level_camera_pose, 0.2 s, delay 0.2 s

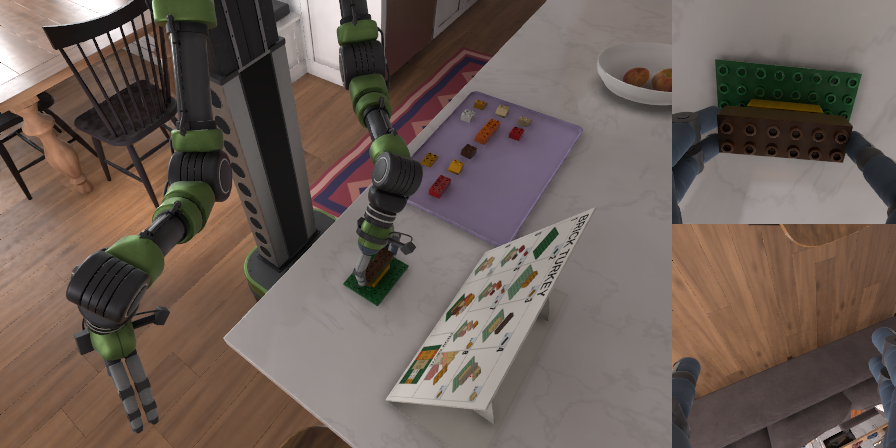R -383 689 228, -4 88 -48, 70 -32 -64, 126, tips 0 -75 146, 12 74 147, -12 74 147. L 32 822 540, 1 100 1, -61 1 -79, 89, tips 0 53 145, 12 -53 147, -12 -53 146. Base. Camera 872, -5 78 62, 100 7 0
R404672307496588452570468436126t500500500i500500500m500500500 L508706385501600501439501421089t500500500i500500500m500500500 B500500500

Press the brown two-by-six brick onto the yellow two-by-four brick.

L508710385501600501439501421074t500468497i500527498m500528498
